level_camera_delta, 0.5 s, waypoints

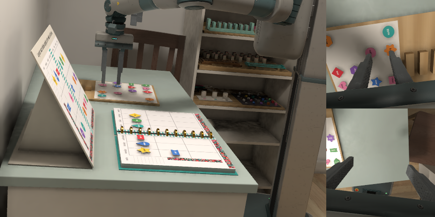R -83 247 2074, 0 100 0, 12 0 99, 128. L -137 420 1705, 1 100 0, -99 1 -11, 41. Base. Camera 478, 3 28 96, 99 -11 0

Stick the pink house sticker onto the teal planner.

R500500500500500500500 L463516591501501501500 B500500500
